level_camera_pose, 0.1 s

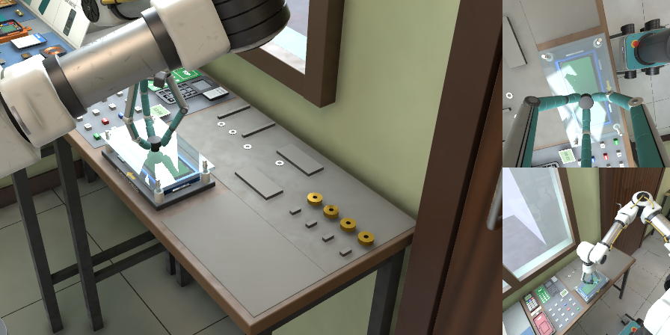R -179 711 1058, -1 100 0, -99 -1 15, 21, tips 0 -17 199, 15 8 199, -15 9 199. Base. Camera 782, 0 59 81, 100 -1 0
R455678515499600500401499515021t500500500i500500500m500500500 B500500500

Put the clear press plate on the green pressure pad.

R455678515499600500401499515006t500515495i481487491m519488492
